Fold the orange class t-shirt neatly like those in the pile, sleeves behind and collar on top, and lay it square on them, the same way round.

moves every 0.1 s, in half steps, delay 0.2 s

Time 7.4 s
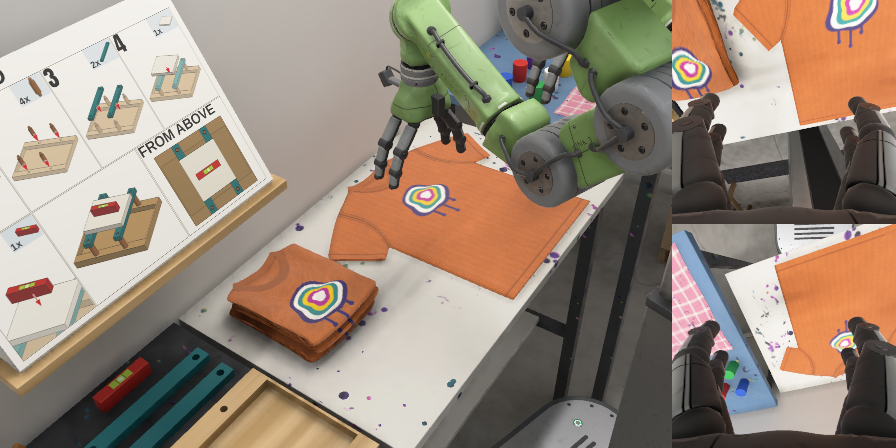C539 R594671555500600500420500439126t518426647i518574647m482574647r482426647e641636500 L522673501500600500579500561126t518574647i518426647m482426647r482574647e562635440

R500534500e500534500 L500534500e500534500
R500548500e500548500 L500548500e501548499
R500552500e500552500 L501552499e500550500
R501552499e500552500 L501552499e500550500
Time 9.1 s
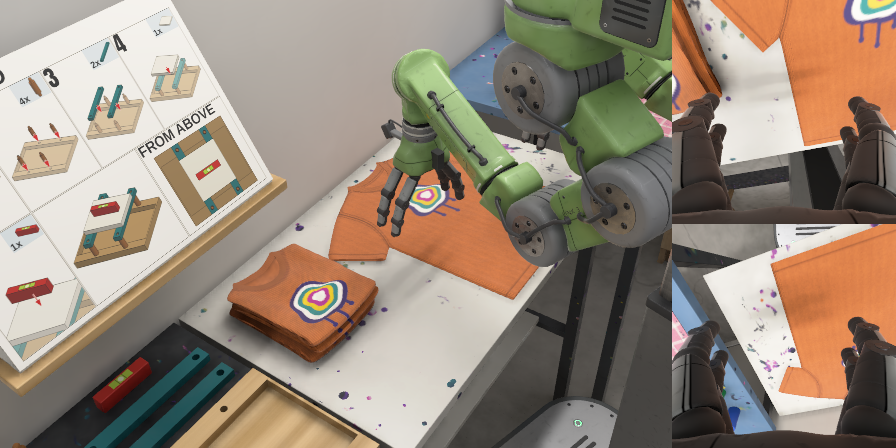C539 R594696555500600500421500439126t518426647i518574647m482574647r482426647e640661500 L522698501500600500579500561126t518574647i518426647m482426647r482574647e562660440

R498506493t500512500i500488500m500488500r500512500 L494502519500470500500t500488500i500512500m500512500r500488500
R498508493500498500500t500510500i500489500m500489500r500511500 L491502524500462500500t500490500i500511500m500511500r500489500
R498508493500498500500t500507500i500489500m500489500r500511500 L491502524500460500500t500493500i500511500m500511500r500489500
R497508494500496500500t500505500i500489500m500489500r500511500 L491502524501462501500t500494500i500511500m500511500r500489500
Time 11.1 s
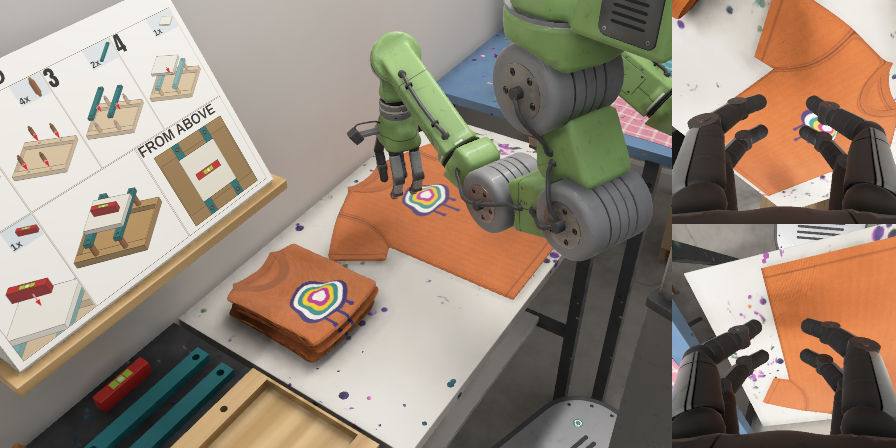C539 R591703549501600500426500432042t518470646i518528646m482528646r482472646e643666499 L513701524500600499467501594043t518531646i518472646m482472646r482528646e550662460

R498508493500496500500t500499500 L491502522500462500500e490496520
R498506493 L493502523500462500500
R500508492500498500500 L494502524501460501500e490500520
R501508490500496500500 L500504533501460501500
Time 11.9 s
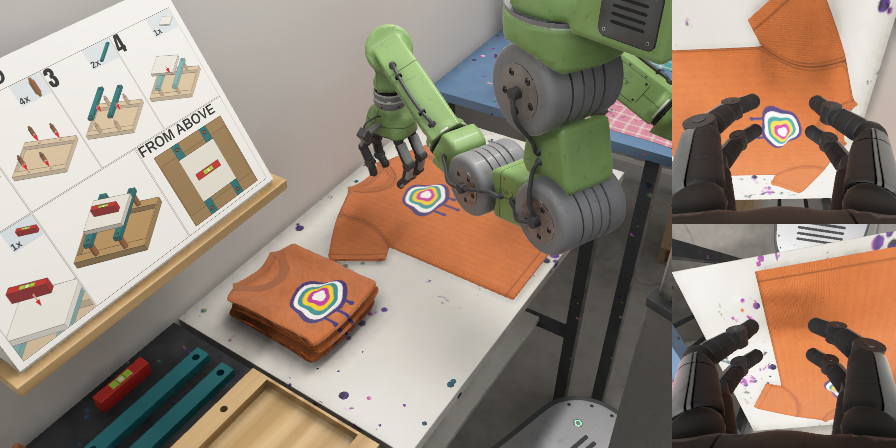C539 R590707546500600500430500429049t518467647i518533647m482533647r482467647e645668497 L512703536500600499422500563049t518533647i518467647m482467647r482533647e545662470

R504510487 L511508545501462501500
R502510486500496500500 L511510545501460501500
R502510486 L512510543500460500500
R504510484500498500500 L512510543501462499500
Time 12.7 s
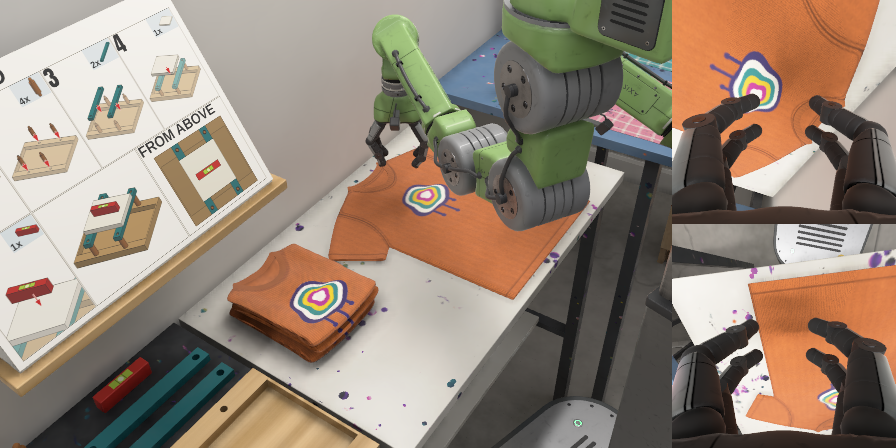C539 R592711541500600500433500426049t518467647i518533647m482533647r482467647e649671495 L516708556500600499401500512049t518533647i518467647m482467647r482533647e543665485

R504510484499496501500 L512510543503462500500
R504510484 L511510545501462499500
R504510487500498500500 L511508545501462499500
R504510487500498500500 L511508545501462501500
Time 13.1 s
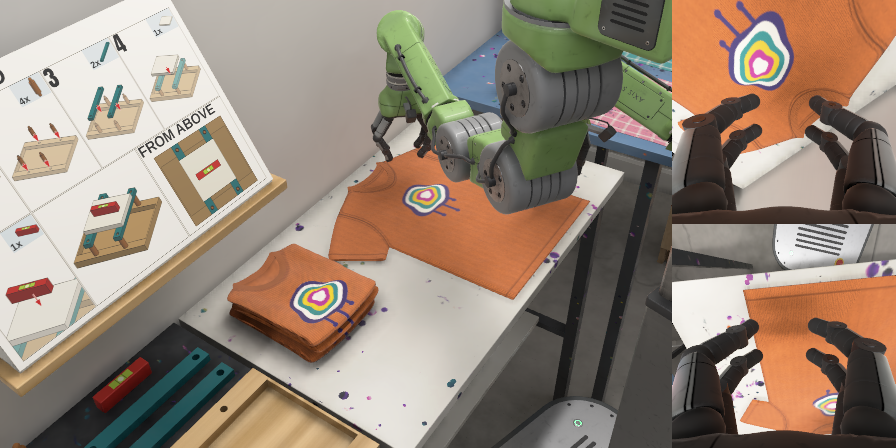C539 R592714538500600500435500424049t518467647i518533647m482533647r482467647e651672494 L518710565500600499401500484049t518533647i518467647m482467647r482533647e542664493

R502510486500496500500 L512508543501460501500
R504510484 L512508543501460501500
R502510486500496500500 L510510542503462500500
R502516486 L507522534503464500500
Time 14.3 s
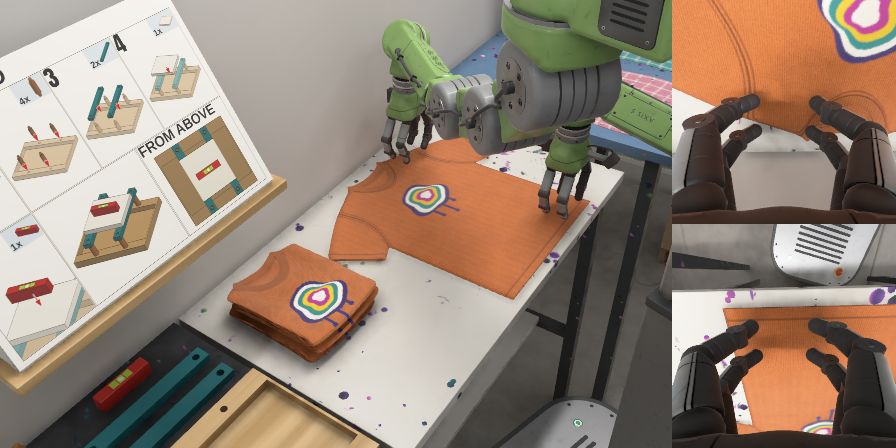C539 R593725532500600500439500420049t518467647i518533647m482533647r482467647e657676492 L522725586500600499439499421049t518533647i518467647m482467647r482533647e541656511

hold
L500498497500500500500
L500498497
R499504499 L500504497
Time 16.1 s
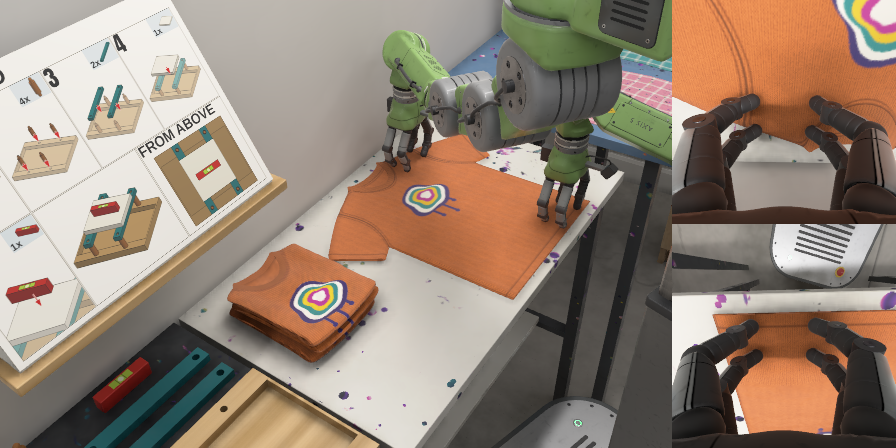C539 R593730532500600500439500421049t518467647i518533647m482533647r482467647e658679492 L522730586500600500439500420049t518533647i518467647m482467647r482533647e541655512

R501500499 L500500497
R501504499
R500506497 L500502497
R500506497
R500508497 L500502497
R501508499
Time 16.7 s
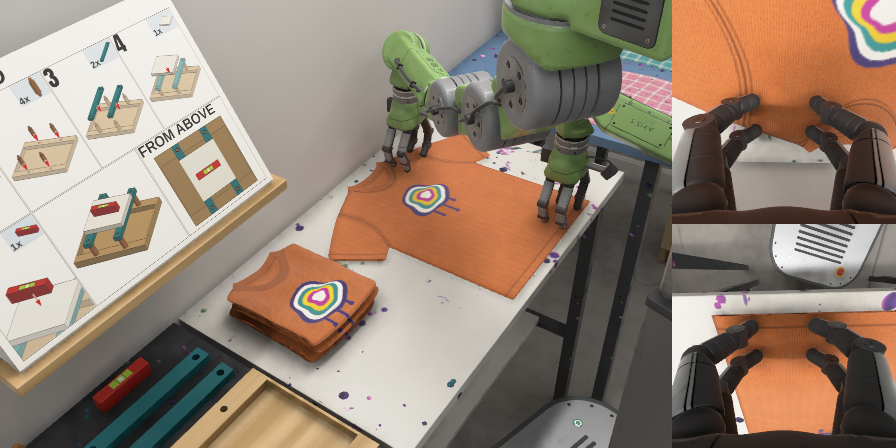C539 R593730532500600500439500420049t518467647i518533647m482533647r482467647e658680492 L522730586500600500439500420049t518533647i518467647m482467647r482533647e541655512

Rm500501500 L500502497
Ri500501500 L501504499
R501506499
L500504497
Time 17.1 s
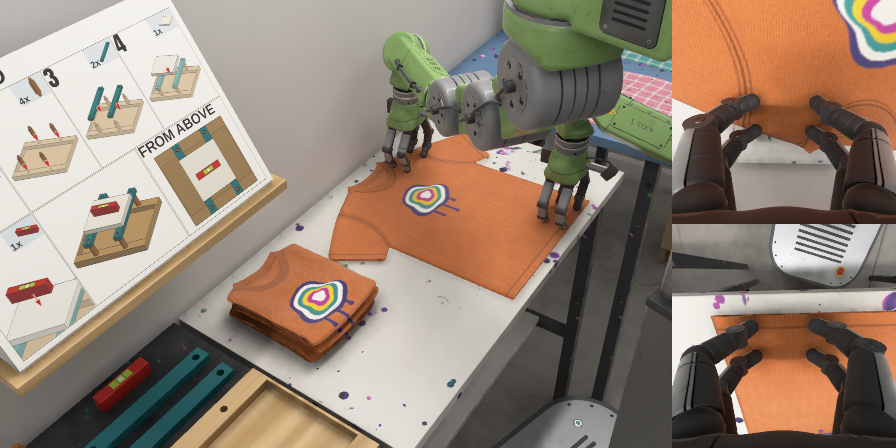C539 R593731531500600500439500420049t518467647i518532646m482532646r482467646e658680492 L522730586500600500439500421050t518533647i518467647m482467647r482533647e541655512

Li500499500
Ri500501501m500501501
hold
Rm500502501
Ri500502501 Li500499500
Lm500499499
Rt500501500i500501501m500501501 Li500500499m500500499
Rt500505500i500495500m500495500r500505500 Lt500495500i500505500m500505500r500495500
Lm500504500
R501504499t500505500i500495500m500494500 Lt500495500m500504500
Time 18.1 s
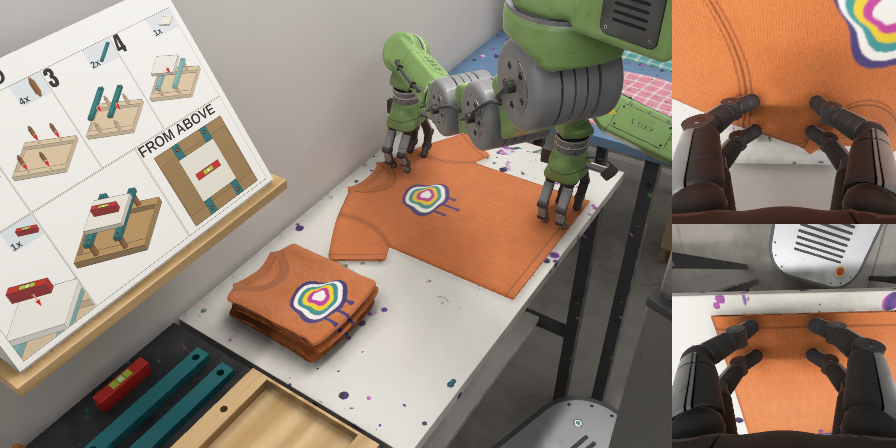C539 R593730532500600500439500420049t518467647i518532647m482532647r482467646e658680492 L522731586500600500439500420050t518533647i518467646m482467646r482533647e541655512

Rt500505500i500495500m500495500r500505500 Lt500495500i500504500m500504500r500495500
R503506497t500505500i500495500m500495500 L501504499t500495500i500505500m500504500r500495500
Rt500505500i500495500m500495500r500505500 Lt500495500m500504500r500495500
Rt500505500i500495500m500495500r500504500 Lt500495500i500504500m500504500r500495500
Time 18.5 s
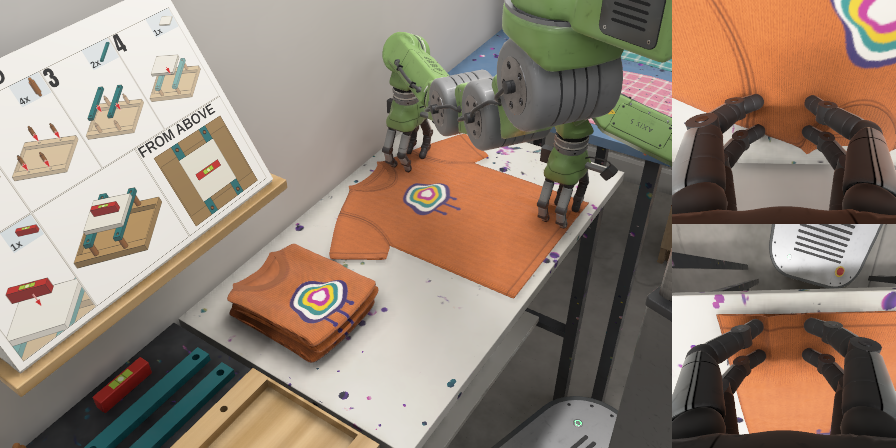C539 R593730531500600500439500420039t518473647i518528647m482528647r482472646e658680492 L522731586500600500439500420040t518528647i518472646m482472646r482529646e541655512

Rt500505500i500495500m500495500r500504500 Lt500495500i500504500m500504500r500495500
R501508499t500505500i500495500m500495500r500504500 Lt500495500i500504500m500504500r500496500
Rt500505500i500495500m500495500r500504500 Lt500495500i500504500m500504500r500496500
R503506500t500505500i500495500m500495500r500504500 Lt500495500i500504501m500504501r500496501
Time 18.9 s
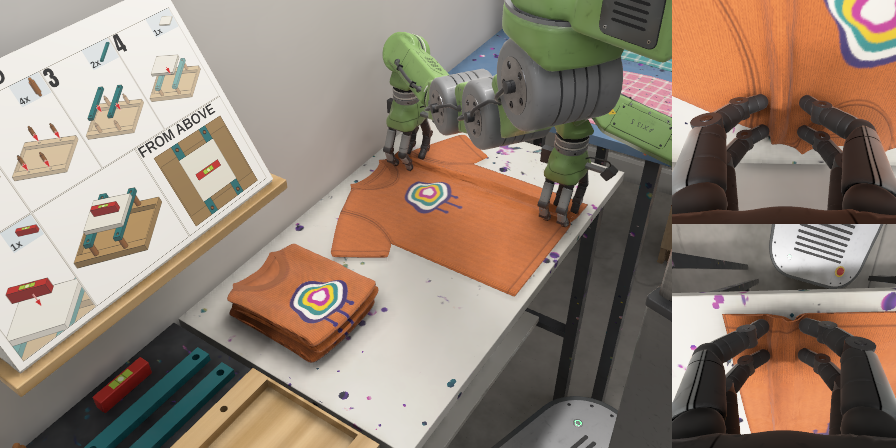C539 R593730531500600500439500420029t518478647i518523647m482523647r482476646e658680492 L522731586500600500439500420031t518523647i518476646m482476646r482523646e541655513

Rt500505500i500496500m500495500r500504500 L500506497t500495500i500504501m500504501r500496501
Rt500505500i500496500m500495500r500504500 Lt500495500i500505500m500504500r500496500
Rt500505500i500496500m500495500r500504500 Lt500495500i500506500m500506500r500495500
Rt500505500i500496500m500496500 L500504494t500494500i500506500m500506500r500495500
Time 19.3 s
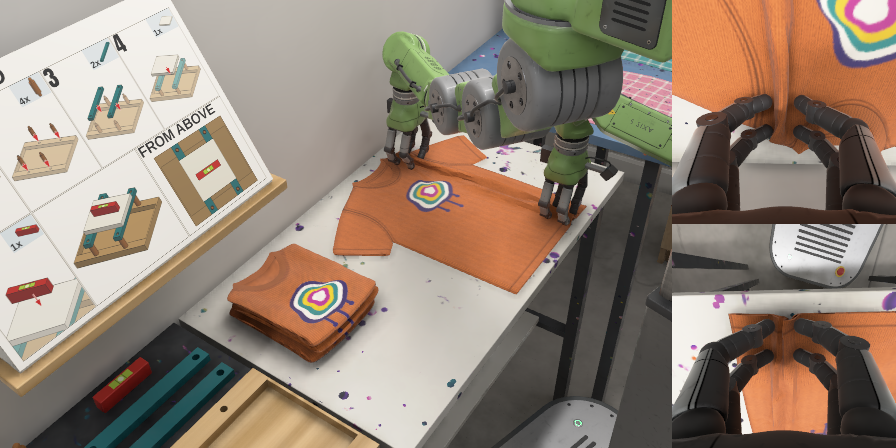C539 R593731532500600500439500420018t518484647i518518646m482518646r482480646e658680492 L522731586500600500439500420021t518517647i518480647m482480647r482519647e541655513

Rt500504500i500496500m500496500r500504500 Lt500495500i500505500m500505500r500495500
Rt500504500i500496500m500496500 L500504497t500494500i500505500m500506500r500495500
Rt500504500i500496500m500496500r500503500 Lt500494500i500505500m500506500r500495500
Rt500505500i500495500m500495500r500503500 Lt500494500i500505500m500506500r500495500
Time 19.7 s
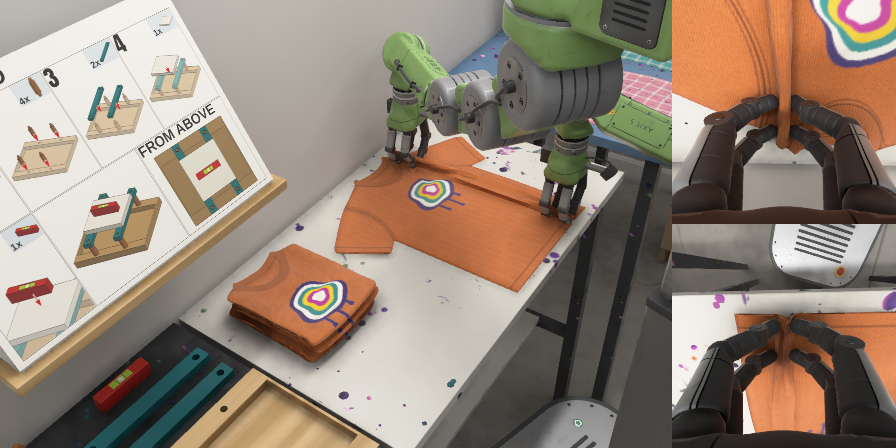C539 R593731532500600500439500420007t518490646i518514646m482513646r482485646e658680492 L522731586500600500439500420008t518510647i518487647m482487647r482512647e541655512

R503508497t500505500m500495500r500504501 Lt500494500i500506500m500506500r500495500
Rt500500499i500499500m500495500 Lt500499499i500507499m500507499r500494499
R503508497t500500499m500494499r500505500 Li500503499m500508499r500493499
R501506499m500493499r500506499 Lt500495498i500505498m500505498r500496498
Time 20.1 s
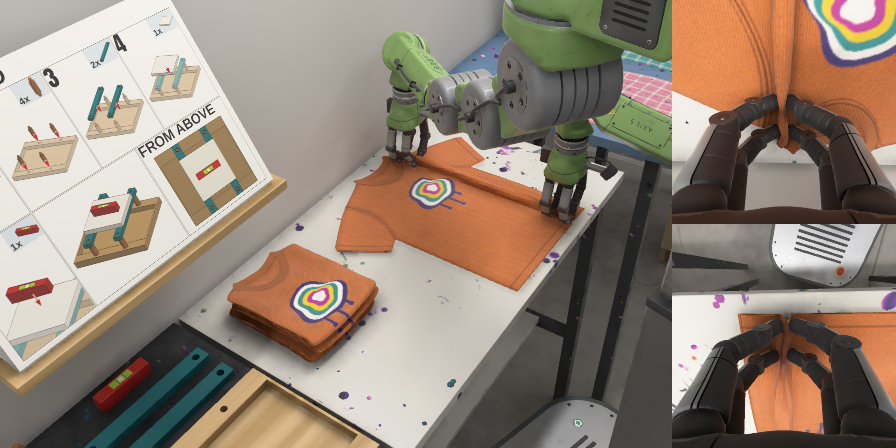C539 R593730531500600500439500420004t518493647i518513647m482510647r482487646e658680492 L522730586500600500439500420002t518507648i518489648m482490648r482510647e541655513

Rt500505498i500492497m500492496r500508497 Lt500485494i500518492m500518491r500483492
Rt500514493i500479490m500479489r500521490 L500506494t500477488i500529484m500529482r500471483
Rt500522488i500469482m500469480r500532481 L501504496t500472484i500537477m500536476r500464477
R504506498t500523487i500467480m500466478r500534479
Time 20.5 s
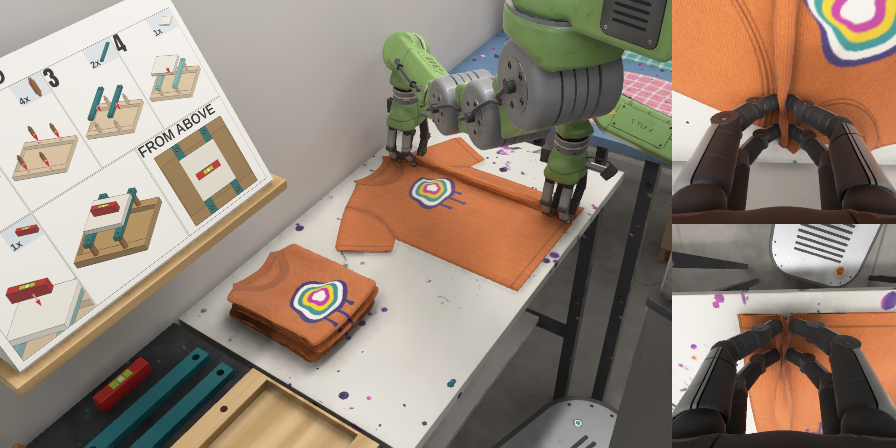C539 R593730531500600500439500420003t518492647i518511647m482508647r482489647e658680492 L522730586500600500439500421001t518507648i518490648m482492648r482510648e541655513

Rt500523487
R503506497r500533480
L500504497
hold
hold
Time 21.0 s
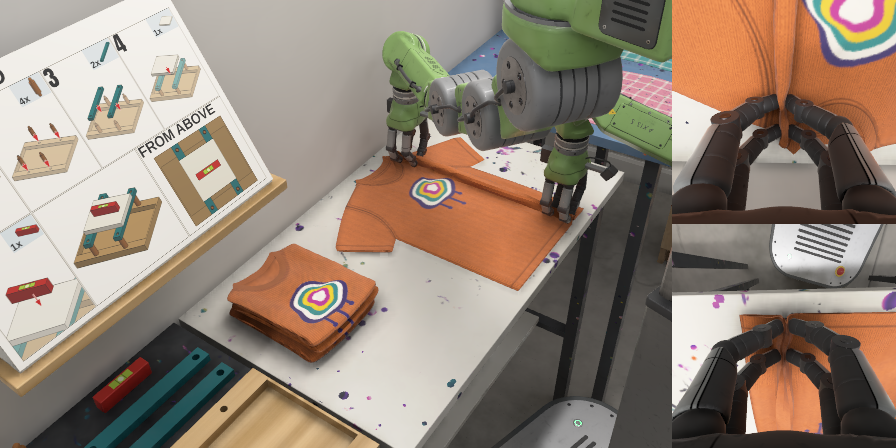C539 R593731531500600500439500420001t518493646i518511646m482507647r482489646e658680492 L522730586500600500439500421000t518506648i518490648m482492648r482509647e541655512

hold
R503508497
hold
hold
R503506497
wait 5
R503508497
hold
hold
R503506497
hold
hold
hold
R501500496 L500498494
R500494494 L497490492
R498488493 L495486490
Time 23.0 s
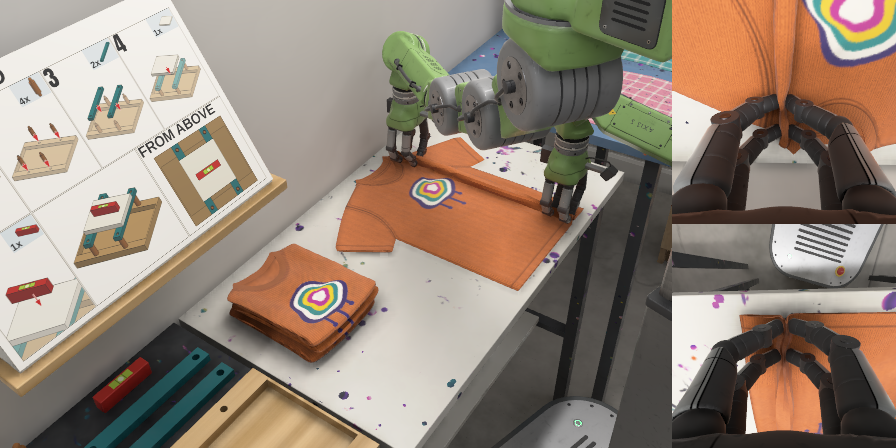C539 R593730531500600500439500420001t518493646i518511646m482507647r482489646e658680492 L522730586500600500439500421000t518506648i518490648m482492648r482509647e541655513

R498484490 L495482493
R498482490 L495482493
R497482492 L495480490
R491478486499500501500 L489478485499498501500
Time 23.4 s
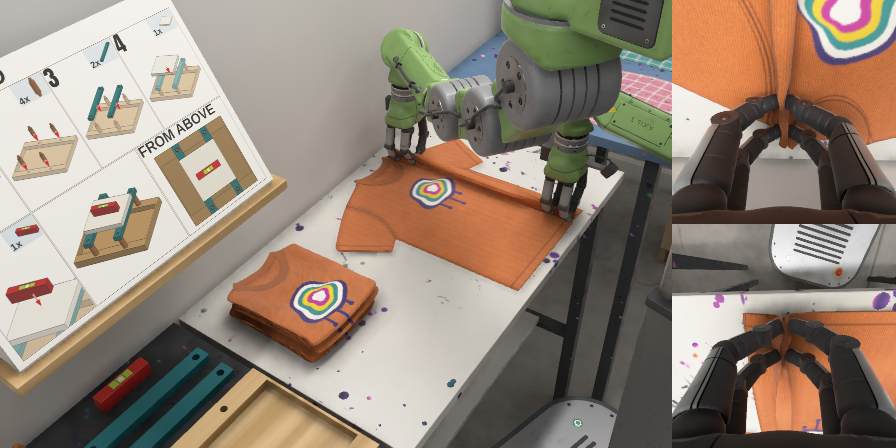C539 R593728530500600500439500420001t518493646i518511646m482507647r482489646e658679492 L521728585500600500439500421000t518506648i518490648m482492648r482509647e541657511

R486472479496500502500 L483472480497500503500
R483470477494500503500 L482468475497500503500
R483470474494500503500 L483470474497500503500
R483470474494500503500 L483470474497500503500
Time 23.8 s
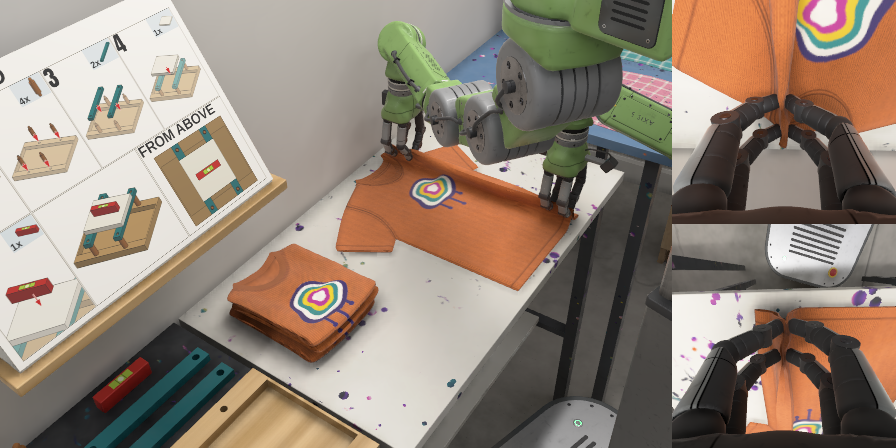C539 R591723527499600498439498420001t518493646i518511646m482507647r482489646e658678494 L518723582499600499439499420000t518506648i518490648m482492648r482509647e540658509

R482470475493500505500 L482470475494500503500
R482470475495500506500 L482468475
R483470477496500504500 L482468475494500503500
R485470475494500503500 L483470474
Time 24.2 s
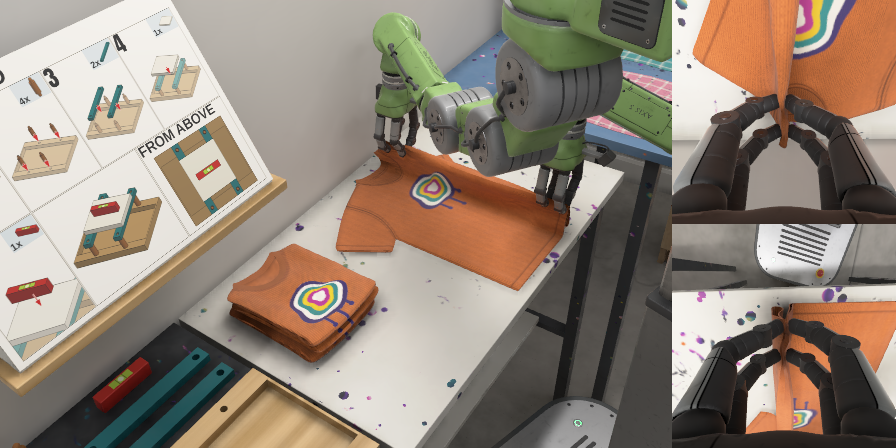C539 R587718523497600494440494421001t518493646i518511646m482507647r482489646e657677496 L515718578497600497440496420000t518506648i518490648m482492648r482509647e540659506

R483470474493500505500 L482468475496500504500
R483470474493500505500 L483470474
R483470477494500503500 L485470475496500502500
R483470477494500503500 L483470477494500503500
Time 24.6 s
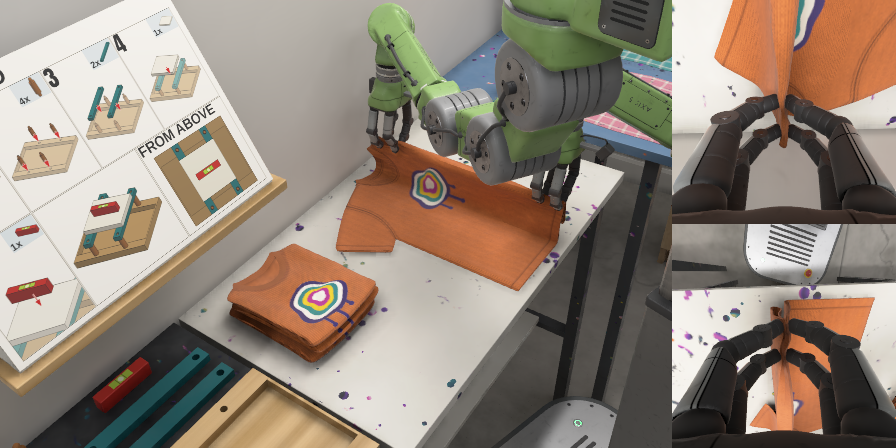C539 R583711518493599490440488421001t518494646i518511646m482507647r482489646e655675498 L511710572495600494440492421000t518506648i518490648m482492648r482509647e539659503

R483470474493500505500 L482470475
R483470474495500506500 L482468475496500502500
R483470477496500504500e492484506 L483470474494500503500e494492497
R483470477494500503500 L482468475
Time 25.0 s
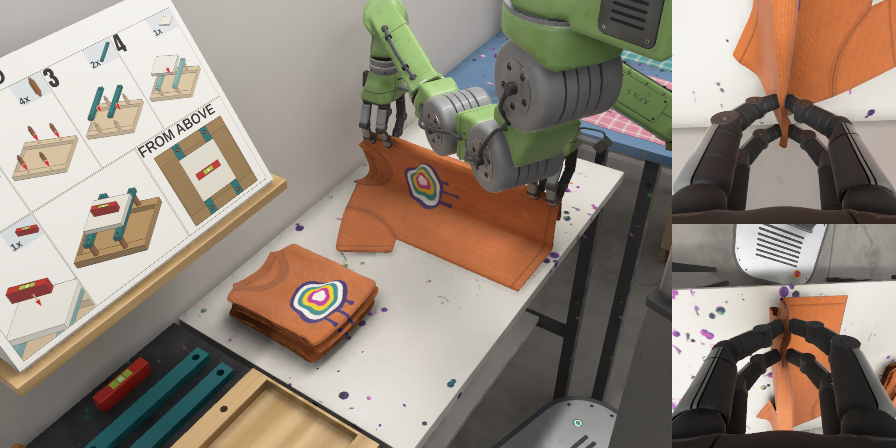C539 R580705513490599486440483422001t518494646i518511646m482507647r482489646e653673499 L507704567493599492440490421000t518506648i518490648m482492647r482509648e538657502

R485470475493500505500 L482470475496500504500
R483470474495500506500 L482470475
R483470474496500504500 L483468477494500503500
R485470475494500503500 L483470474
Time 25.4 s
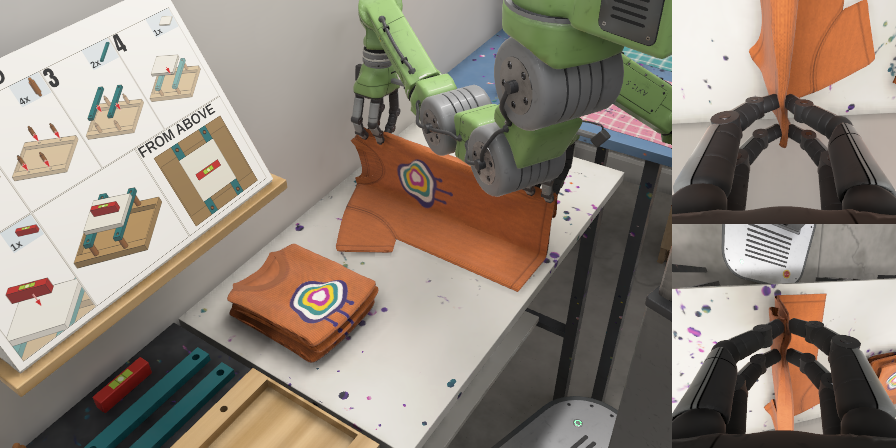C539 R576699508487598483441479422001t518494646i518511647m482507647r482490646e651671501 L503698563491599489440486421000t519506648i518490648m482492647r482509648e537655500

R485472478494500503500 L483470477496498502500
R489480485 L491482483
R495492493499500501500 L498490493499500501500
R501500499499500501500
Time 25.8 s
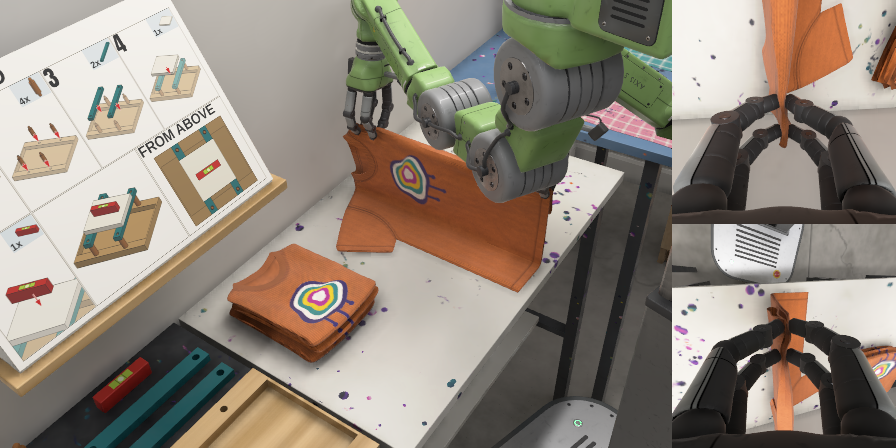C539 R572693504485597480441475423001t518494646i518511647m482507647r482490646e648669502 L500692558490599487441483421000t519506648i518490648m482492647r482509648e536651498

hold
hold
hold
hold
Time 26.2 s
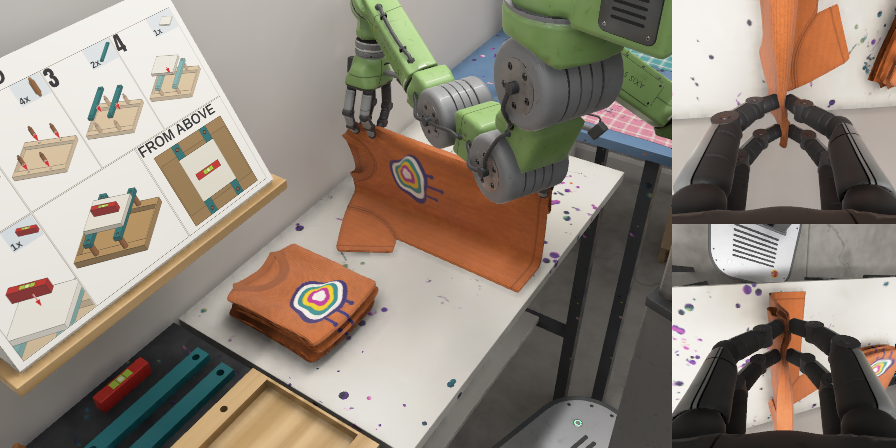C539 R572692503485597479442474423001t518494646i518511647m482507647r482490646e648669502 L500692558490599486440483421000t519506648i518490648m482492647r482509648e536650498

hold
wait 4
R507510504 L506510505500500503500
R513520512499500501500e517504491 L512522514e508510510
R518526519e521504486 L518528519499500504500e508506512
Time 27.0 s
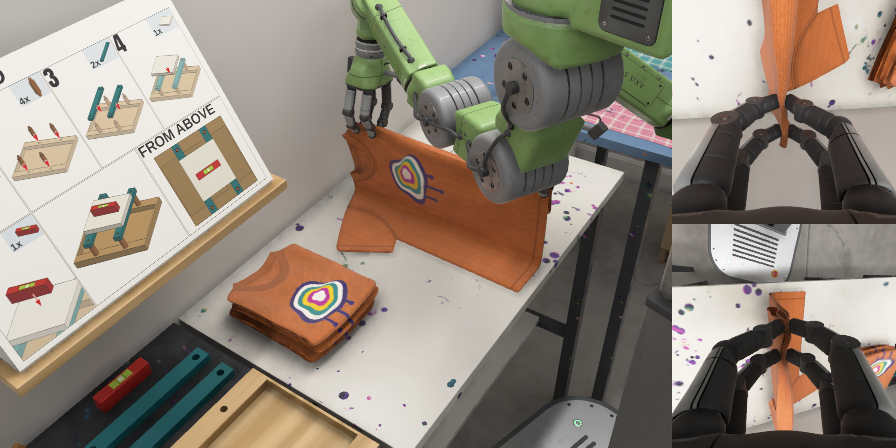C539 R572693503485597479442474423001t518494646i518511647m482507647r482490646e648669502 L500692558489599486441483421000t519506648i518490648m482492647r482509648e536650498

R517528520499500501500e512500492 L517528520e509510514
R516530520499500501500 L518528519499502504500
R516528518497500503500 L516526518502502504500
R516526518 L516526518502502504500
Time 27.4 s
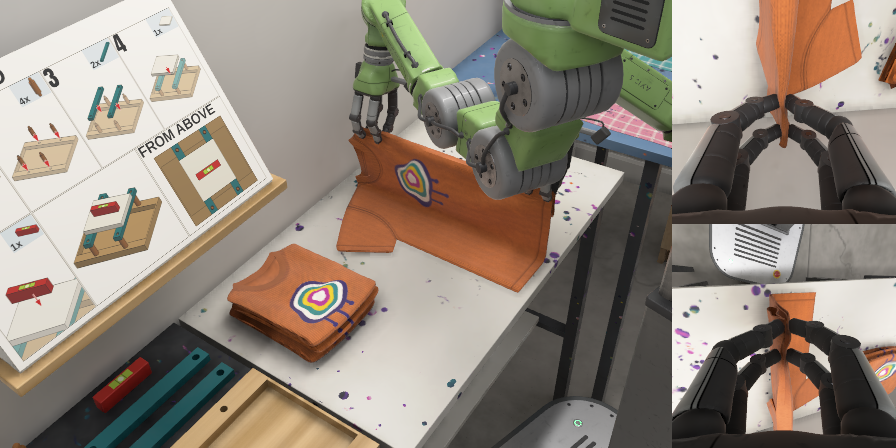C539 R575698508484596478442473423001t518494646i518511647m482507647r482490646e652670500 L503698562487598485441481422000t519506648i518490648m482492647r482510648e538652500

R516526518499500501500 L516528518502500504500
R516526518 L516528518500500506500
R516528518499500501500 L518528519
R515528519 L516526518500500503500
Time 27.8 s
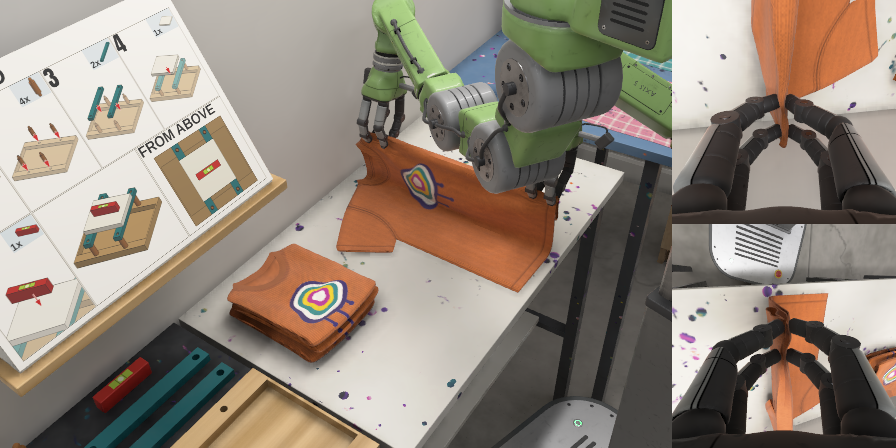C539 R579704512482595476443470424001t518494646i518511647m482507647r482490646e654672497 L506704566484598486441479422000t519506648i518490648m482492647r482510648e539655502

R515528519499502501500 L515526519500500503500
R516528518499502501500 L516528518500502506500
R516526518499500501500 L516528518
R516526518499500501500 L516528518502500504500
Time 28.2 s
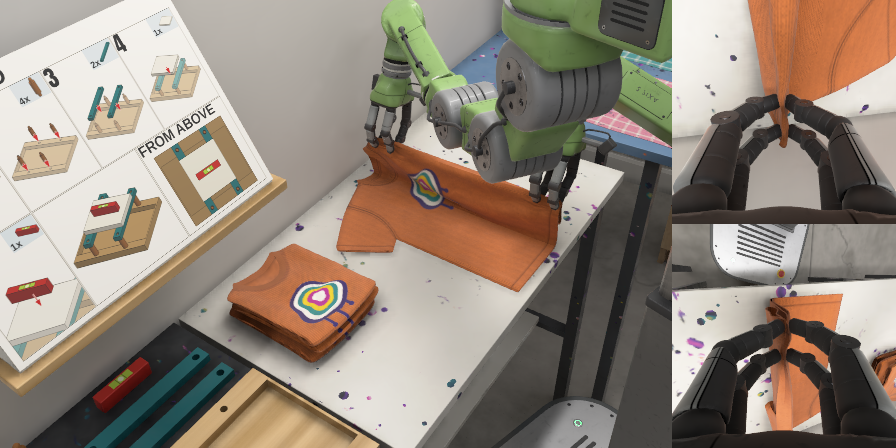C539 R582710516481595475442469425001t518494646i518511647m482507647r482490646e656674494 L509710570482597485441477422000t519506648i518490648m482492647r482510648e541657505

R515526519499500501500 L516526518500500503500
R515528519499500501500 L516528518500500503500
R516526518499500501500 L515526519502502504500
R515524516499500501500 L516522518502502504500
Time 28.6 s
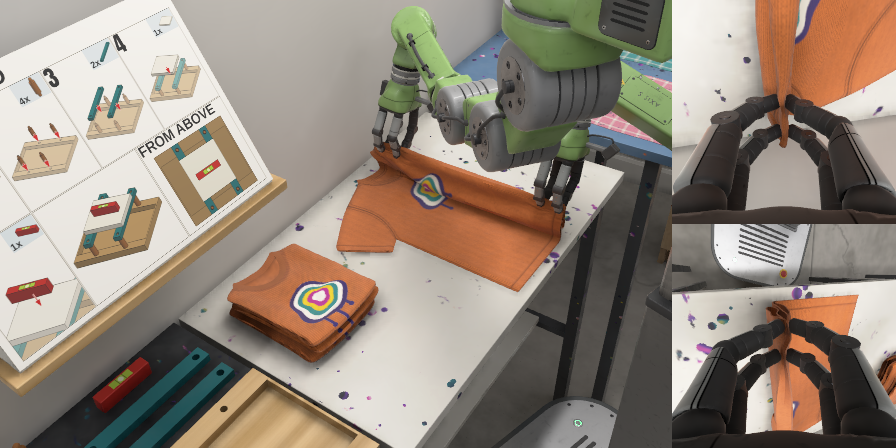C539 R585715520480594473443467425001t518494646i518511647m482507647r482490646e656675490 L513716574479597485442475423000t519506648i518490648m482492647r482510648e543657508

R515518513 L513516515502502504500
R513516515 L513514515504500504500
R513516515499500501500 L513514512504502504500
R513516515 L515514513503502506500
